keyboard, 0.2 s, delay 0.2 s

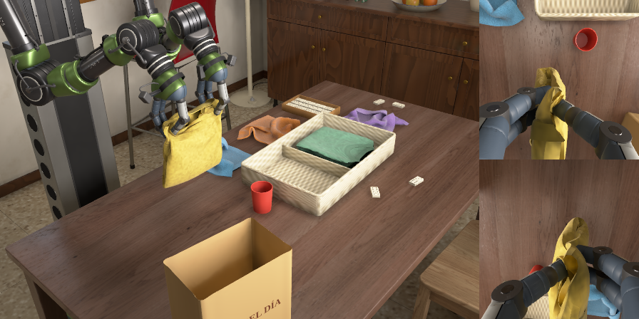R -177 553 1078, 4 100 -4, -84 5 54, 2, tips 0 5 140, 12 23 145, -12 26 145. L -81 552 1185, 5 100 -2, 68 -5 -73, 0, tips 0 0 142, 12 -14 147, -12 -20 144. Base. Camera 864, -2 51 86, 100 4 0

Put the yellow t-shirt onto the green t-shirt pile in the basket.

R> w1 x2 L> w1 B 0 56 0.1
